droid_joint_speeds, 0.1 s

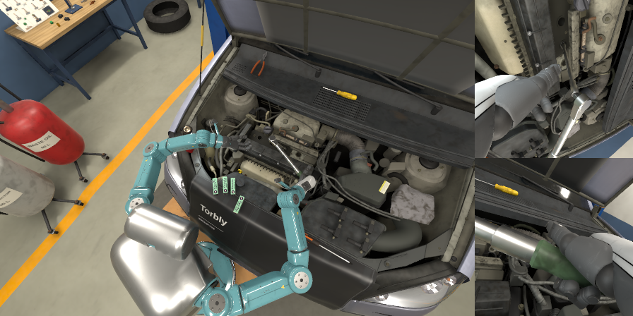R joints 89 33 -61 91 33 -77 77, 711 -176 1008, 38 22 -90, 88 -38 28, 0, tips 66 95 79, 21 32 70, 5 33 60. L joints 87 49 -59 103 -102 42 0, 662 124 1110, 63 -73 27, -25 15 96, 0, tips 64 -96 80, 23 -80 105, 5 -84 111. Torso joints 206. Base. Camera 247 -279 2006, 30 37 -88, 70 -71 -7

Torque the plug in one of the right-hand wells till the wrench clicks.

[-0.01, -0.02, 0.01, 0.02, -0.03, -0.07, 0.03, 1.00, 0.000, 0.000, 0.000, 0.000, 0.000, 0.000, 0.000, 0.000, 0.000, 0.00, -0.01, -0.01, -0.02, 0.00, 0.00, -0.01, 1.00, 0.000, 0.000, 0.000, 0.000, 0.000, 0.000, 0.000, 0.000, 0.000, 0.001, 0.000, 0.000, 0.00]
